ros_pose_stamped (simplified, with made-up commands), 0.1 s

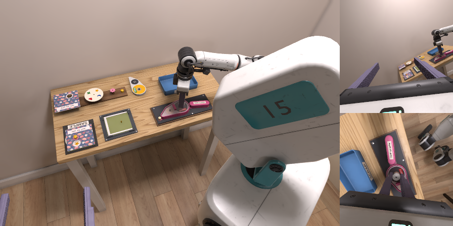R 493 -234 855, 0 0 -100, -56 83 0, 26. L 349 382 1202, 84 -53 -9, -53 -78 -33, 128. Base. Camera 89 349 1667, 39 -48 -78, -75 -67 4
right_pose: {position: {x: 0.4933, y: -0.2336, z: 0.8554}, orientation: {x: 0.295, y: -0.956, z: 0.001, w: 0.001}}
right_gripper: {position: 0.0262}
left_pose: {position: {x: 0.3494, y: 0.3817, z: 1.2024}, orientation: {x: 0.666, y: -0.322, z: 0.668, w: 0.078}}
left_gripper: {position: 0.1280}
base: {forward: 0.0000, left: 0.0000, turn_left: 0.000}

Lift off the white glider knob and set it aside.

right_pose: {position: {x: 0.4934, y: -0.2335, z: 0.8685}, orientation: {x: 0.294, y: -0.956, z: 0.001, w: 0.000}}
right_gripper: {position: 0.0000}
left_pose: {position: {x: 0.3494, y: 0.3817, z: 1.2023}, orientation: {x: 0.666, y: -0.322, z: 0.668, w: 0.078}}
base: {forward: -0.0001, left: 0.0000, turn_left: 0.000}
